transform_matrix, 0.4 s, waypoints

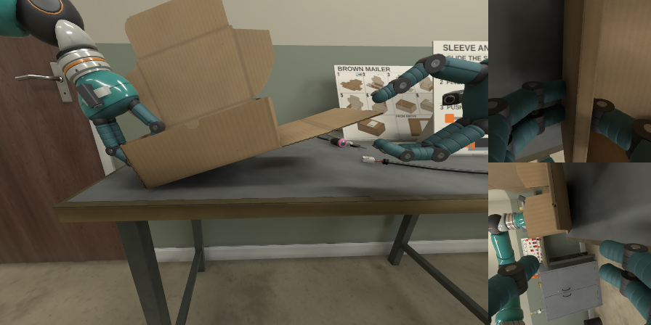R 414 -218 914, 29 91 -30, -9 -28 -96, 52, tips 0 -35 146, 12 33 146, -12 34 147. L 507 147 841, -1 -44 -90, -4 -90 44, 3, tips 0 12 144, 12 -9 144, -12 -9 144. Base. Head -4 20. Camera 186 -6 942, 94 -6 -34, -7 -100 0
right matrix: 0.953 -0.095 0.289 0.414 -0.304 -0.280 0.911 -0.218 -0.006 -0.955 -0.295 0.914; gripper: 0.052; thumb: 0.000 -0.035 0.146; index: 0.012 0.033 0.146; middle: -0.012 0.034 0.147
left matrix: 0.999 -0.039 -0.011 0.507 -0.040 -0.899 -0.435 0.147 0.007 0.435 -0.900 0.841; gripper: 0.003; thumb: 0.000 0.012 0.144; index: 0.012 -0.009 0.144; middle: -0.012 -0.009 0.144
base: 0.000 0.000 0.000
head: -0.068 0.350

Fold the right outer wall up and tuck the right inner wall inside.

right matrix: 0.967 -0.065 0.247 0.470 -0.255 -0.233 0.938 -0.220 -0.003 -0.970 -0.242 0.915; thumb: 0.000 -0.035 0.145; index: 0.012 0.034 0.146
left matrix: 0.999 -0.037 -0.016 0.507 -0.040 -0.902 -0.431 0.148 0.002 0.431 -0.902 0.836; gripper: 0.000; thumb: 0.000 -0.010 0.132; index: 0.012 0.007 0.136; middle: -0.012 0.007 0.136
